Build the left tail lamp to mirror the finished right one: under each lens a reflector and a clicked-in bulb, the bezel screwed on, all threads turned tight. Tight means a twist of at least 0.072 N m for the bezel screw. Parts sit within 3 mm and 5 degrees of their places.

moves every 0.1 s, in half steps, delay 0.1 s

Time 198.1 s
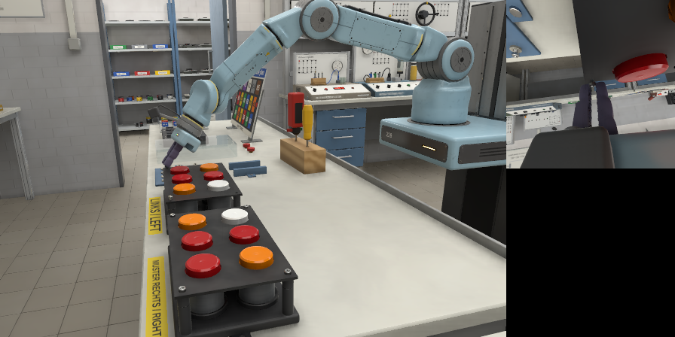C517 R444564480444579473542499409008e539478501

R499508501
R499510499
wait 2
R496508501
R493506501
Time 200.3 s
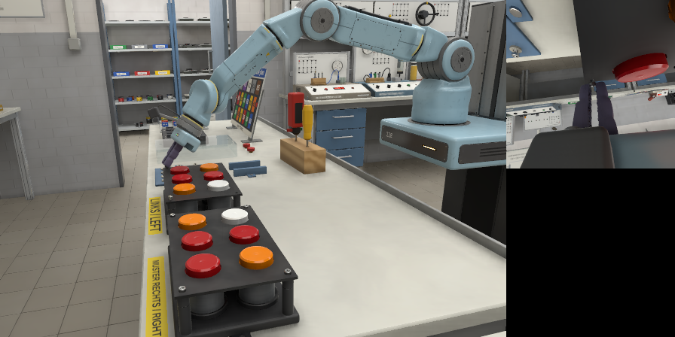C517 R444564480445579473542499409008e539479500

R503506497
R504506501
R500506503
R497506506
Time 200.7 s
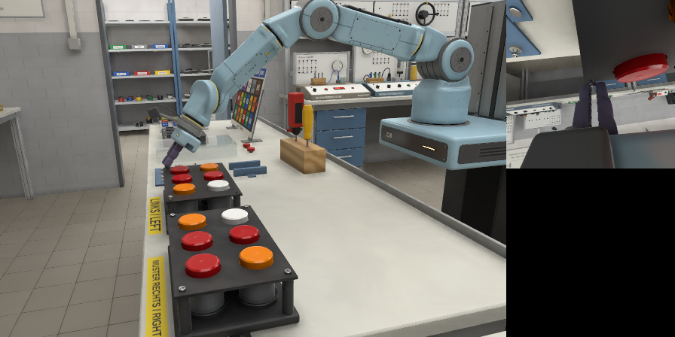C517 R444564480444578473542499409008e539478501

R493506501
R493506499
R494508497
R499510499
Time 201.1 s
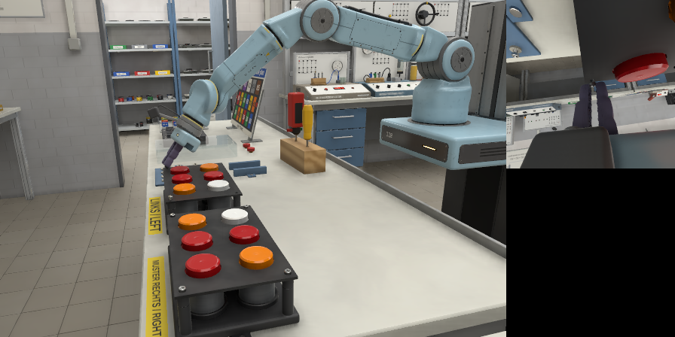C517 R444564480445579473543499410008e539479500

hold
hold
R497504500
R499500501
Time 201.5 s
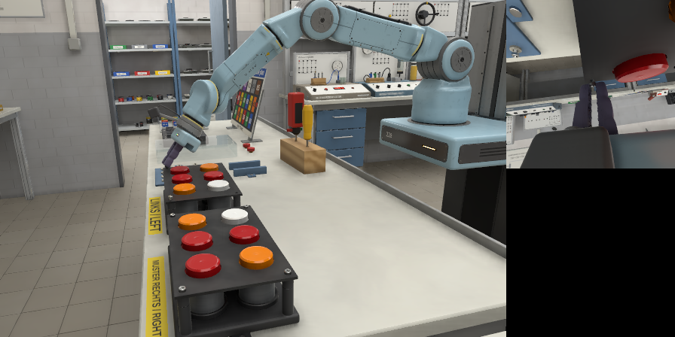C517 R444564480444579473542499409008e539479501

R499498501
hold
hold
R499498499501500501510
hold
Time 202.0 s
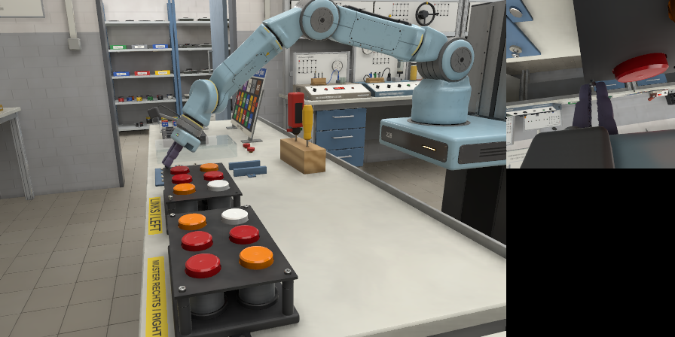C517 R444564480445579473542499409008e539478500

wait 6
R501502499
hold
hold
hold
R500500500e497500508
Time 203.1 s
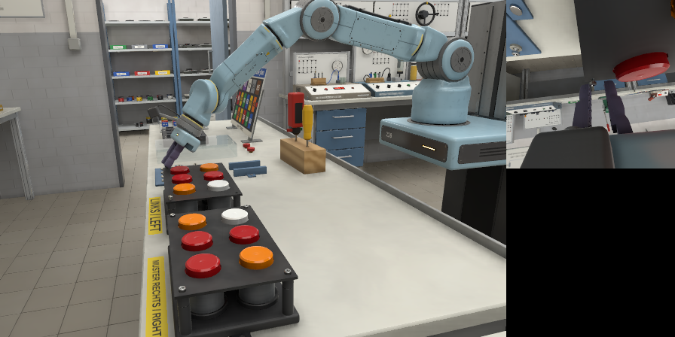C517 R444564480444579474542500409018e540478500

R499498501
R500492503
R499484504
R494474514
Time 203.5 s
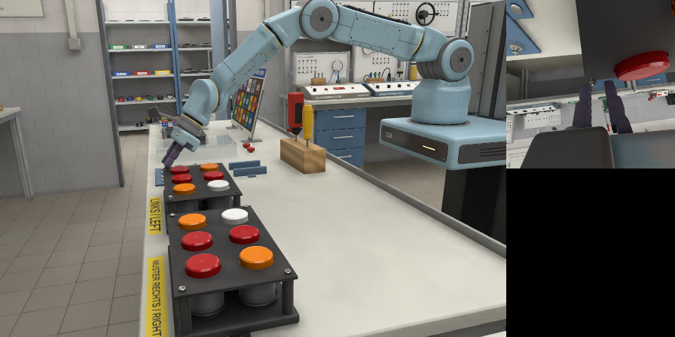C517 R444563480444579474543500409018e539478501

R490470527499502499500
R487490547500506494500
R484520564503510492500
R477546579504514490500
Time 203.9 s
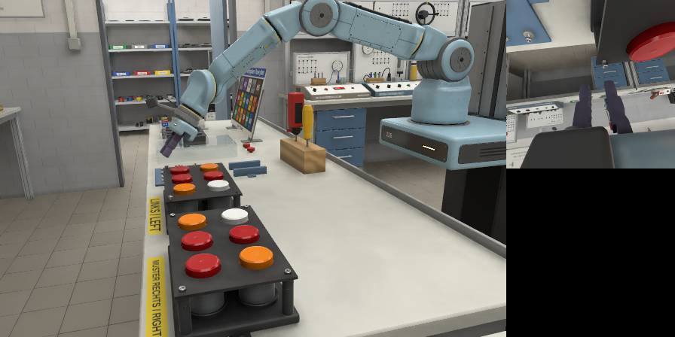C517 R442558486445580475541499409018e539476503

R474554590504514490500
R473558595504514490500
R474556588504512490500
R481544566504510493500
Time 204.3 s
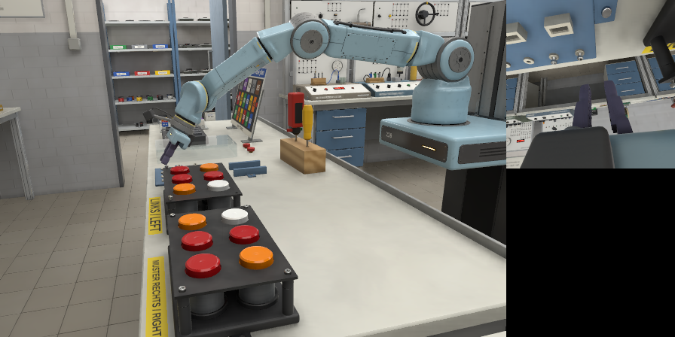C517 R436571508450585484530499405018e534496511

R487530544501508496500
R493512521
hold
hold
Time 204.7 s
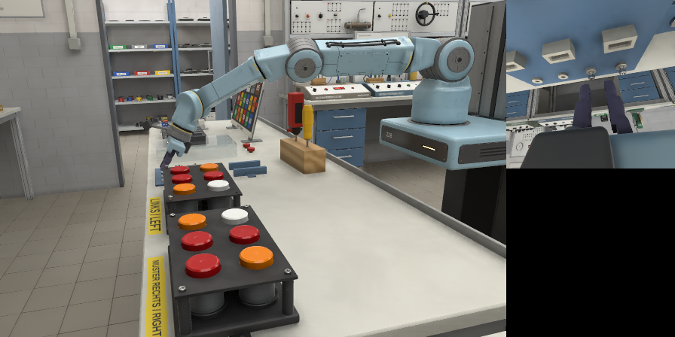C517 R433576516452587487525499403018e533503514

hold
R500502500
hold
R499500501
hold
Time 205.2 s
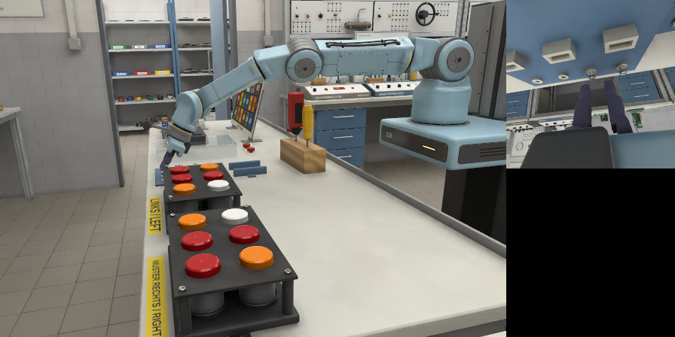C517 R433576516452587487525500403018e533503514

R500500503
hold
R500500500
hold
R500506500
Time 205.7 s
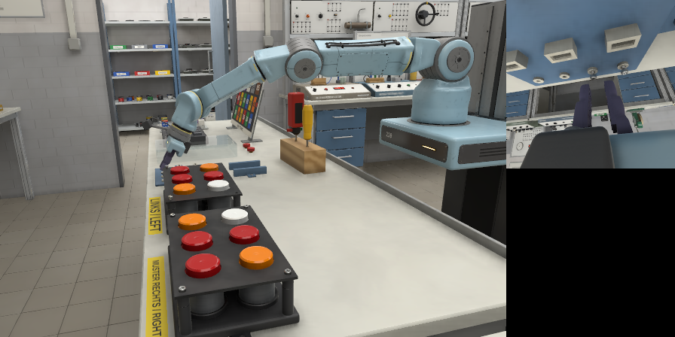C517 R433576516452587487525500403018e533503515

R499514501
R497518503
R499512501
R501508499
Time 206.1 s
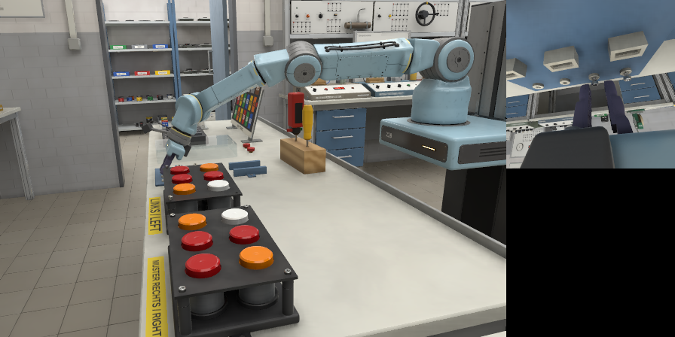C517 R433579516452587487525500403018e533506515

R501504496
hold
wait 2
R500500500500500500488
hold
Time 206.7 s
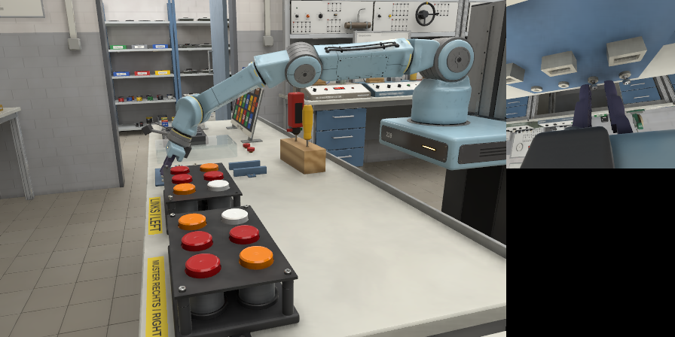C517 R433580516452587487525500403018e533506515

hold
hold
hold
hold
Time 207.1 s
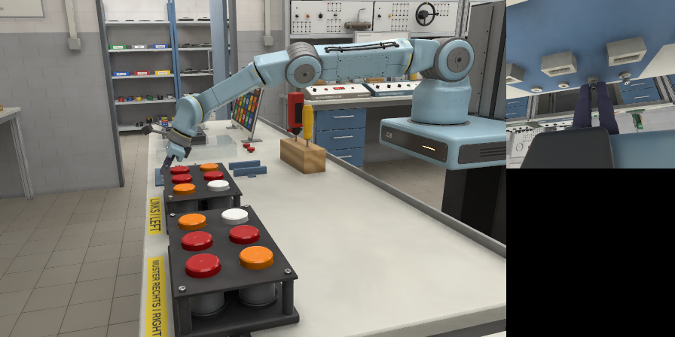C517 R433580516452587487525500403008e533506515

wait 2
R500494500500500500497
R503480497500500500497
R509446486500500500497
R517418472500500500497
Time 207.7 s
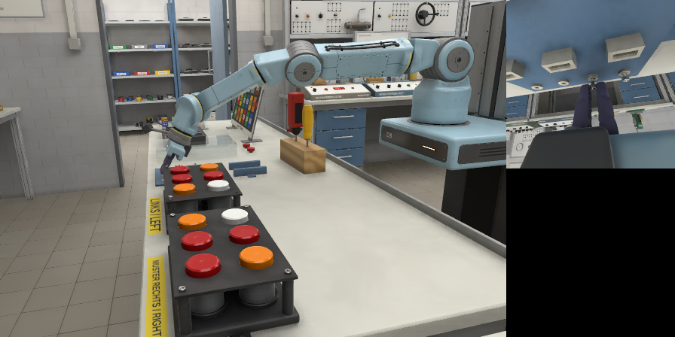C517 R433577515452587487525499403008e534500513

R533420451501496499497
R546442432503490497497
R556462414501478496497
R566474401501466496500
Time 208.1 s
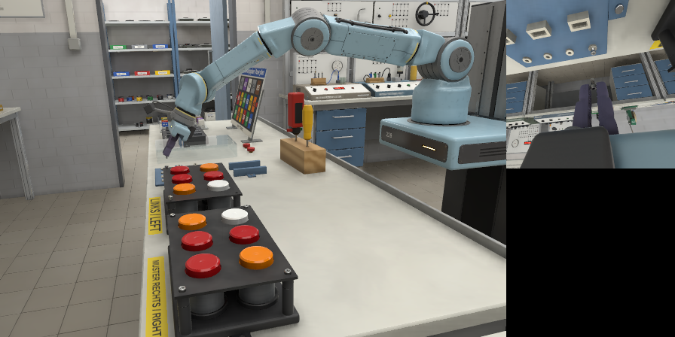C517 R441562503453587485531500405008e539479503

R571486393501464496500
R574494387501466496497
R574498384500470497497
R574496387500472497500
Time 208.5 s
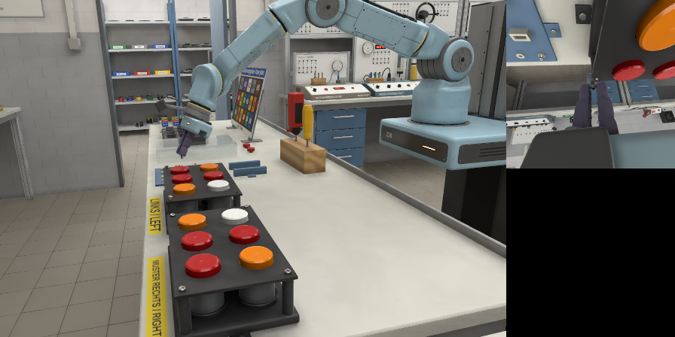C517 R457559480460588475554500416008e545467495

R575496386499470499497
R575496386497470500500
R573498389497466500500
R570498391497462503500
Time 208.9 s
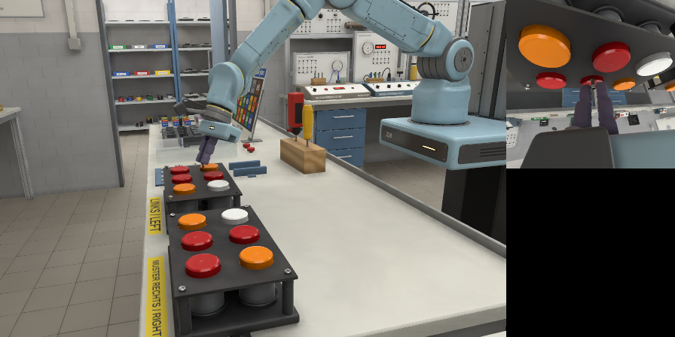C517 R473558455467588465572499430008e551460488

R561502408497470503500e510490487
R551504424497480500500
R540512438497490500497
R530518451
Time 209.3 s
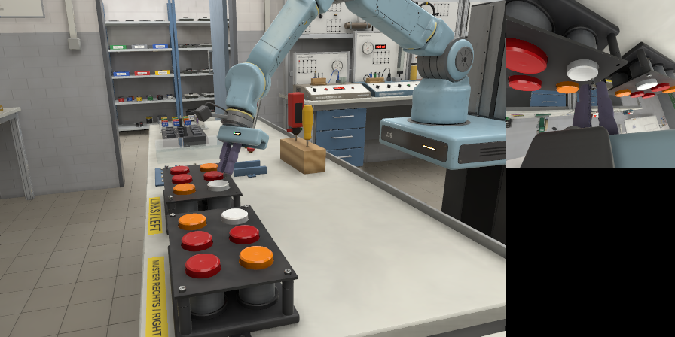C517 R485558438473587458584500445008e553459485

R517512475500500500497
R506504492
hold
hold
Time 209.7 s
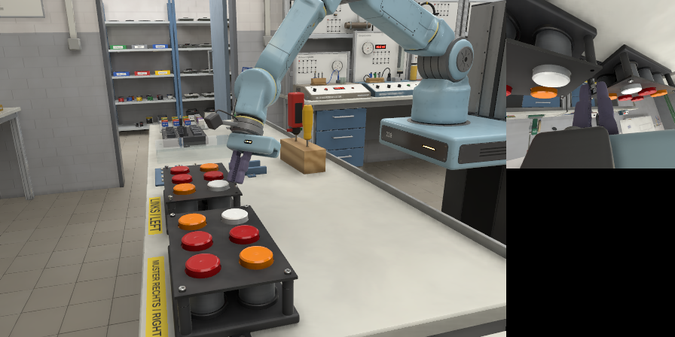C517 R489560431473587458584500446008e554460482

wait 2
R503508500
R504518499
R503518500
R500514500
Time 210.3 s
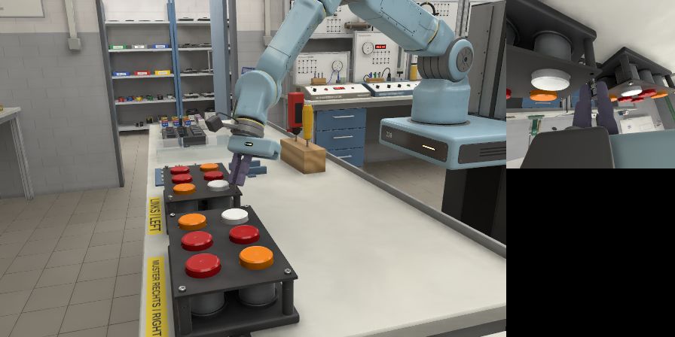C517 R490562431474587458584500446008e553461482

R500512500
R500512500
R501508499
hold
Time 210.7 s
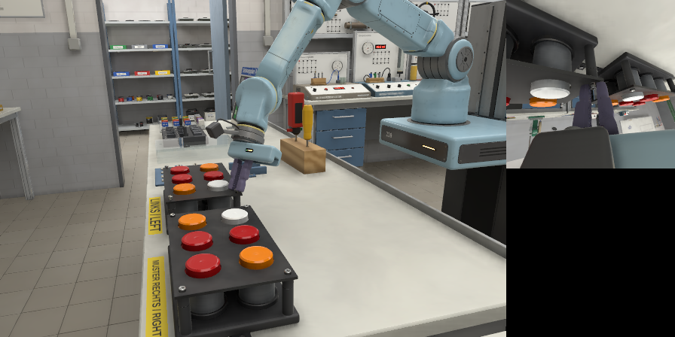C517 R490565431473586458584500446008e552462482

hold
R500500500
hold
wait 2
R500500500500500500510
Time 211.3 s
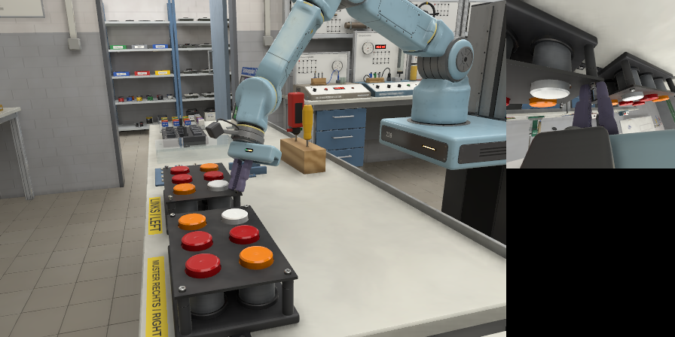C517 R490565431473586457584500446008e552462482

hold
hold
hold
hold
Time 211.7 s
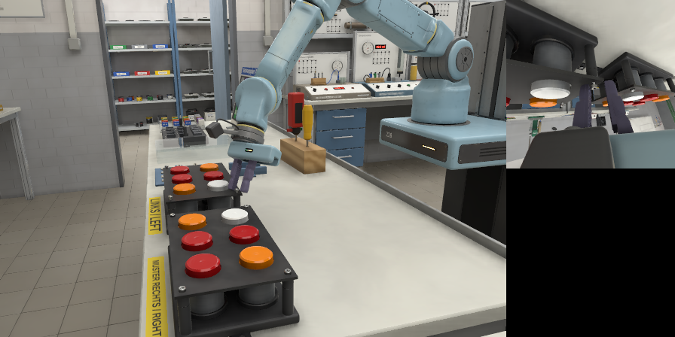C517 R490565432473586458584500446018e552462482

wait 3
R501500499
hold
hold
R500502500
hold
R500496500
R497484503
R484464521
R469452542500502500500
R459462558501510499500
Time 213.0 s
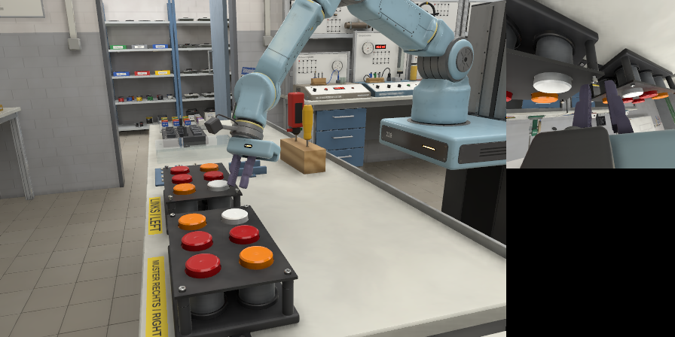C517 R487560434473586458584500446018e553459484

R456482563503518497500
R443496579503526497500
R430504597504534496500
R425508609503534497500
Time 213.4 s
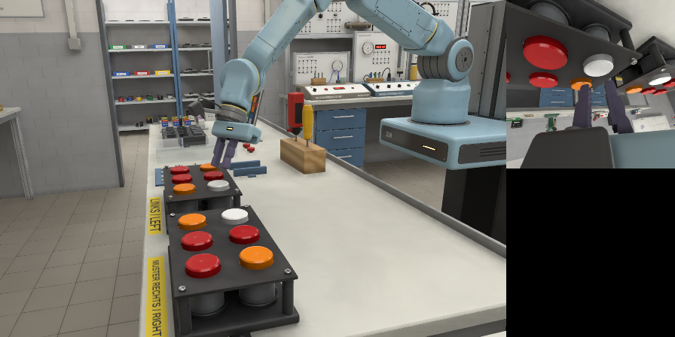C517 R476556450469588464575499434018e551460487

R425510606501530499500
R425510609503528500500
R425510606503528500500
R426510604501530501500
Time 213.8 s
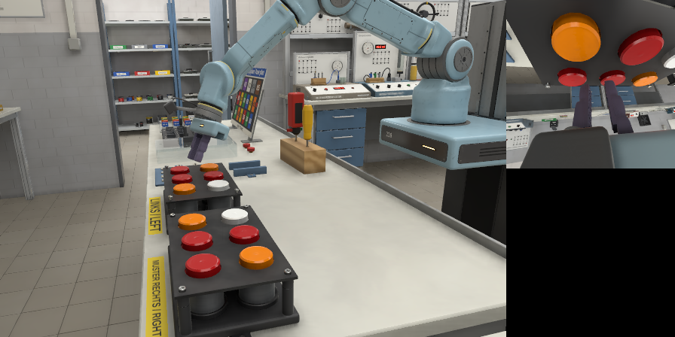C517 R461558471464589472560499420018e546466491

R427512603500532503500
R436516592500534503500
R444524578500532503500
R450544569500520503500
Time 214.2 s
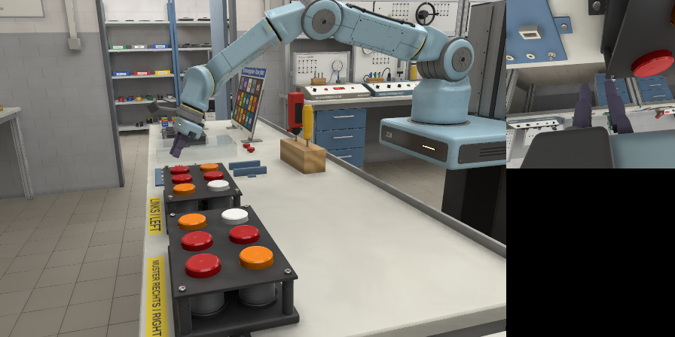C517 R446561492458589482539500408018e540479498

R456562563
R470566544
R486556517
R494532503
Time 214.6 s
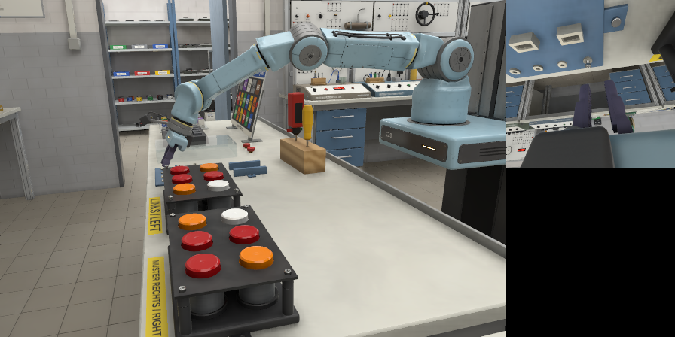C517 R437572506456589486530500405018e535497507

R499510501
hold
hold
R496510501
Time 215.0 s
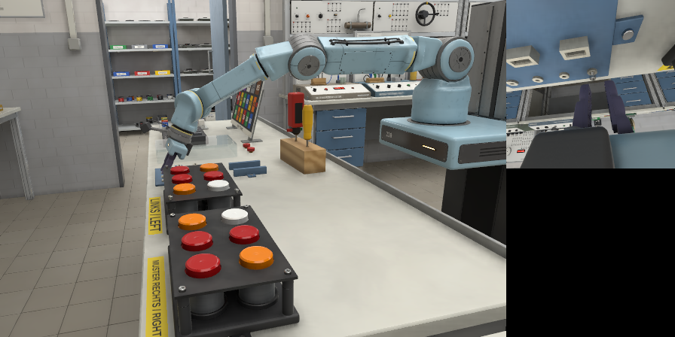C517 R436576506455588486530500405018e534501508

R493518504
R494518503
R499510499
R501504496
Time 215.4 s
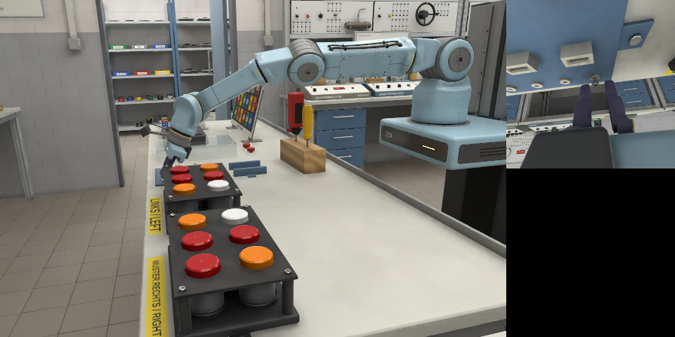C517 R435579507455588486530500405018e534505509

hold
hold
R501500499
hold
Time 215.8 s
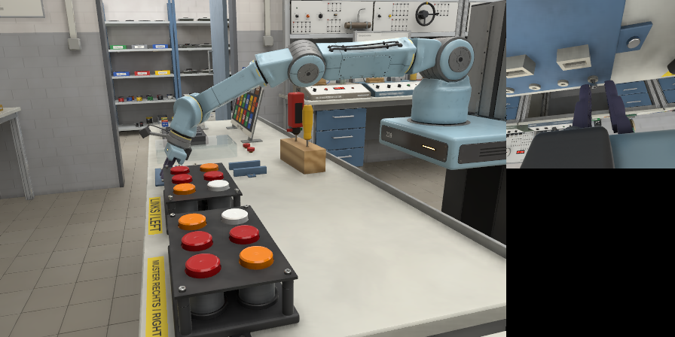C517 R435579506455588486530500405018e534505509

hold
R500500500500500500488
hold
hold
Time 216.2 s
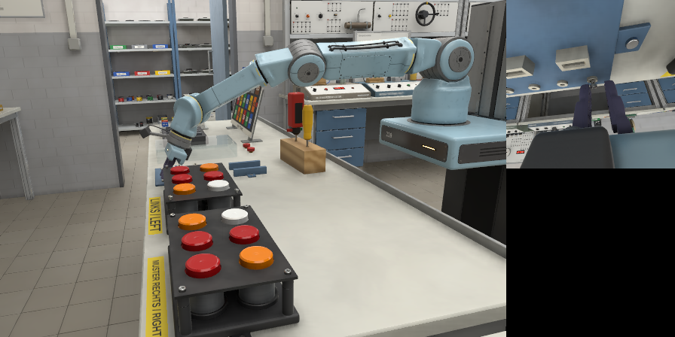C517 R435580506455588486530500405011e534505509

hold
hold
hold
R499492501500500500497
R503482500500500500497
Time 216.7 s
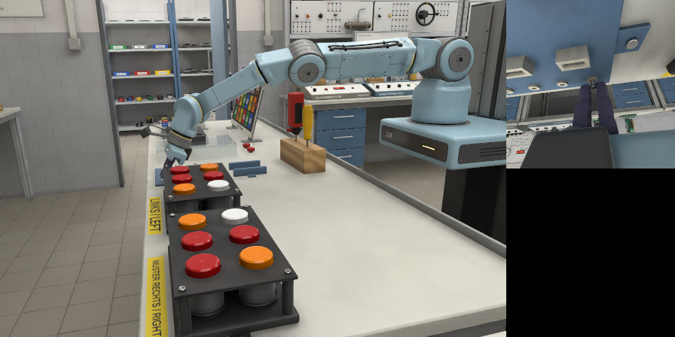C517 R435580506455588486530500405008e534505509

R514458494500500500497
R530436487500498500497
R537444483501488499500
R544466482501476496500
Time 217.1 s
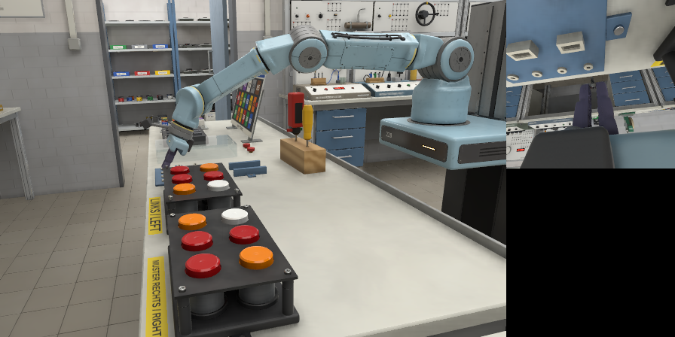C517 R438571505455588486531500405008e535493505

R564478473501466496500
R586472462500458497500
R599470455500454497500e530398530
R603474451499450499500
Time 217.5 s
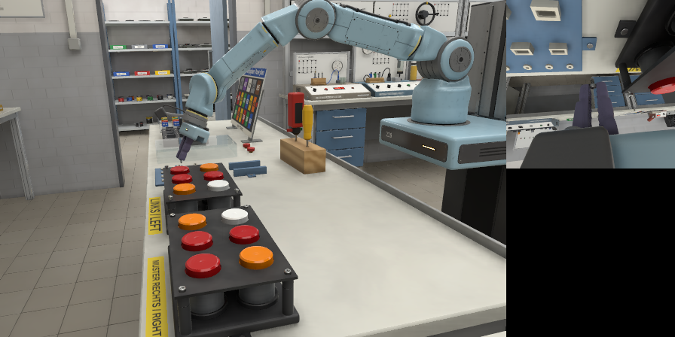C517 R452564498461589476553500415008e540474506

R588478458499454501500
R560488472499464501500
R543502480499476499500
R538512485
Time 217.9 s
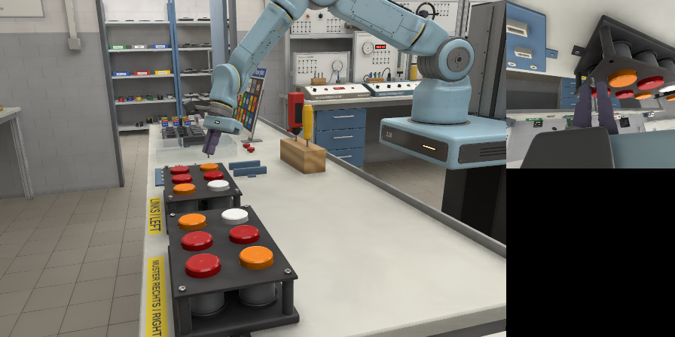C517 R471559490469588465577501437008e545459514

R528512489
hold
R501502499
hold
